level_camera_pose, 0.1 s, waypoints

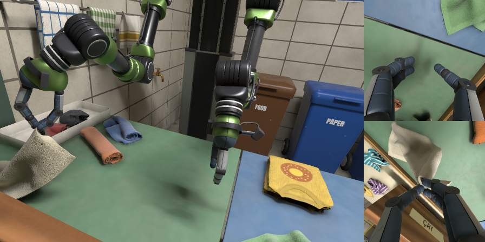R -323 242 445, -23 97 -12, 85 26 46, 0, tips 0 -9 146, 12 4 147, -12 3 147. L 117 323 411, 0 100 0, -16 0 -99, 39, tips 0 29 145, 12 -28 147, -12 -28 147. Base. Camera 1273, 4 43 90, 100 -8 0
R419561361477597488585526546000t500500500i500500500m500500500 L529581353500600500484500401039t500500500i500500500m500500500 B500500500

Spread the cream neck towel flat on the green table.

R432544357473594478573534560001t500513495i500491496m500490495
